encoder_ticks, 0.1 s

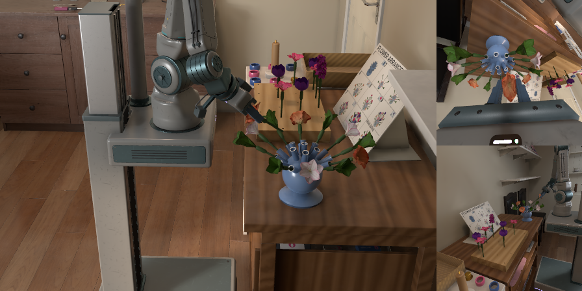R joints 33 7 -40 138 51 66 39, 287 -203 273, 56 41 -72, -56 83 4, 27. Torso joints 529. Base. Camera 242 -1600 889, -3 89 -45, 100 4 0
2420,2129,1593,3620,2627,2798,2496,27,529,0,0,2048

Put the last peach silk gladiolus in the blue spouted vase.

2506,2236,1568,3600,2692,2842,2357,19,529,0,0,2048
